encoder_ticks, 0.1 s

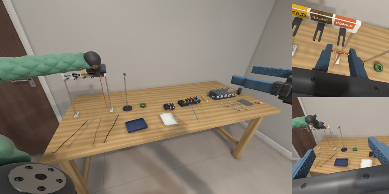R joints 53 24 -19 143 -113 70 19, 531 -5 532, 39 92 -7, 92 -39 5, 110. L joints 39 104 -35 118 -126 72 76, 619 766 365, 51 57 -64, 75 -66 0, 34. Torso joints 618. Camera 135 55 630, 73 48 -48, 55 -83 0
2648,2322,1830,3672,763,2846,2266,110,2491,3236,1655,3388,615,2873,2912,34,618

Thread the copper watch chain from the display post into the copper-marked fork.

2648,2322,1830,3672,763,2846,2266,110,2491,3236,1656,3388,615,2873,2912,0,618
